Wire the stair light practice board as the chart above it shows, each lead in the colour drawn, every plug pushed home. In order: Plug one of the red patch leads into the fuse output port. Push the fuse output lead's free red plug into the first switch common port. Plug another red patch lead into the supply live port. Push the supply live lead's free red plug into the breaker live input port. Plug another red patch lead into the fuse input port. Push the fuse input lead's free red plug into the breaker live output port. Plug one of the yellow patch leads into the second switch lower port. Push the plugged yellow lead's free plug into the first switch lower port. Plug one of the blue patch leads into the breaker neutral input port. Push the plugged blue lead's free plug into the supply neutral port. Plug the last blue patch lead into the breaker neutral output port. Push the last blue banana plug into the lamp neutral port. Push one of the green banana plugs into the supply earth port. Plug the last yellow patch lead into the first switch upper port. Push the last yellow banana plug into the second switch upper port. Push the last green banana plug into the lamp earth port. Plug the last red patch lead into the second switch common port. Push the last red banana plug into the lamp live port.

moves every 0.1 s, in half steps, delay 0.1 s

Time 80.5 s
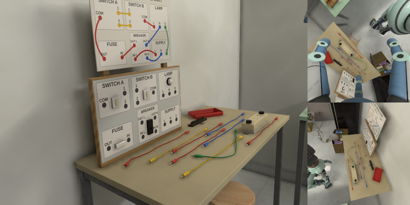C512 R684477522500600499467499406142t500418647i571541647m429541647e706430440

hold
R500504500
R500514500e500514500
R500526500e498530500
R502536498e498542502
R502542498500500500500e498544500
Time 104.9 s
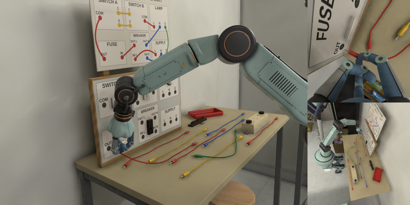C512 R462586456477592530563538433012t500528599i508502642m495504642e558499429

R493496505
R493500505498502498500
R493498507
R491500507
R491500507
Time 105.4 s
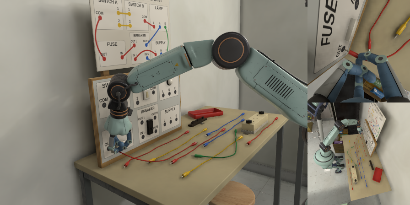C512 R460586458484595527562531428012t500528599i508502642m495504642e554503430

R491500507
hold
hold
hold
hold
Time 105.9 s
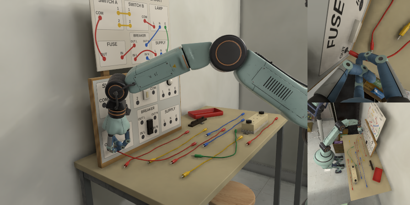C512 R459586459484595527562531428012t500528599i508503642m495504642e552505430

hold
R496500504
R493502505
R495502506507498507500
R500502504514494516500
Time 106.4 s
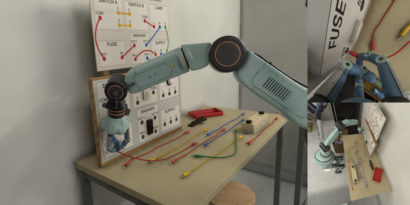C512 R458586460483595528562532428013t500528599i508503643m495505642e552505431

R504500500518492522500
R502500498522490524500
R502500498524490525500
R502500498523490527500
R502500500523490527500
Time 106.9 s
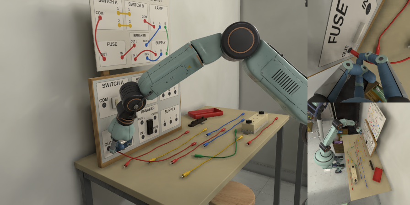C512 R458586460462582542558557442014t500528599i508504643m495506642e560497428

R502500500524490525500
R500502498520492522500
R498500498514492518500t500500501
R498500500509496511500
Rt500500502
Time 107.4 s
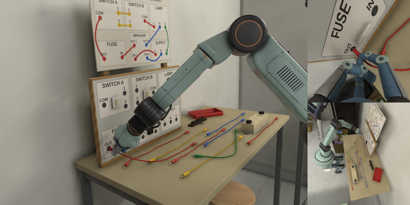C512 R459586459443565550549576457014t500528600i508504643m495506642e564493427

hold
R498498504
hold
hold
R500496502
R502496500502500502500
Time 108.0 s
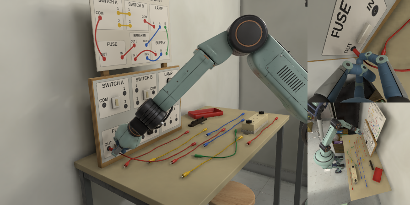C512 R459586459443564550548577458014t500528601i508505643m495506642e564493427

R502498500509500509500
R502500500516500516500
R500502498522500522500
R500504498523500527500
R500502500521500526500
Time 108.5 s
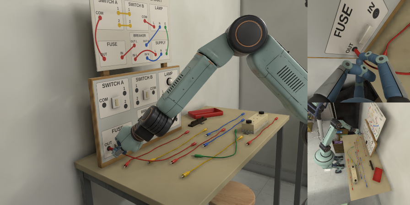C512 R459586459436552556540585466014t500528601i509504643m495505642e563493426

R498502500518500522500
R494500503513500513500
R489500509
R487498513
R484498516
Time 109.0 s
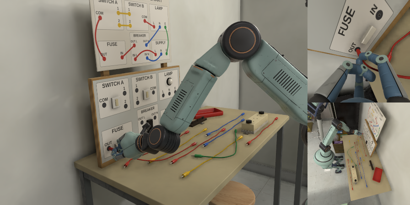C512 R459586458429535562526594478014t500528601i509504643m495505642e558497425

hold
hold
hold
hold
R495498506
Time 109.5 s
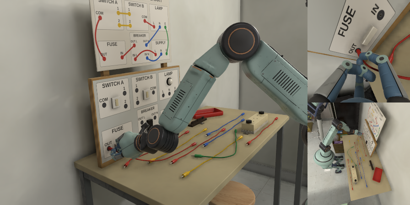C512 R458586459429535562527594477015t500528601i509505643m495506642e558498425

R500498504
R500498504
hold
R498498504t500499498
hold
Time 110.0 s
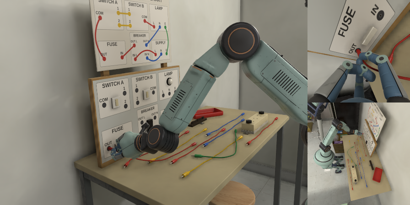C512 R458586459429534562526594478015t500528601i509504643m495506642e558497425

Rt500500499
hold
hold
Rt500500501
hold
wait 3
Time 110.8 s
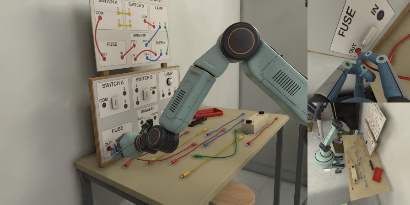C512 R458586459429534562526594478014t500528601i509504643m495506642e558497425

hold
hold
hold
hold
hold
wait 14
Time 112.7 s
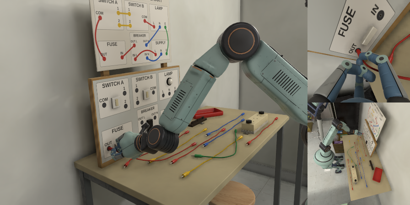C512 R458586459429534562526594478014t500528601i509504643m495506642e558497425

hold
hold
hold
hold
hold
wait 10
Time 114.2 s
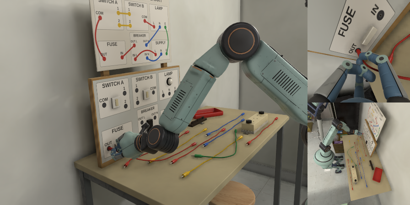C512 R458586459429534562526594478014t500528601i509504643m495506642e558497425

hold
hold
hold
hold
hold
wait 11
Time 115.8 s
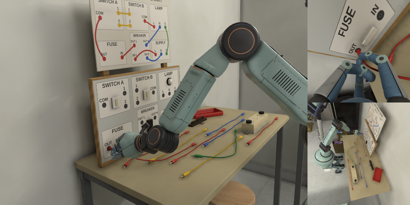C512 R458586459429534562526594478014t500528601i509504643m495506642e558497425

hold
hold
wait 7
Rt500500499i496500497m501500499
Rt500500498i507504499m493504499
hold
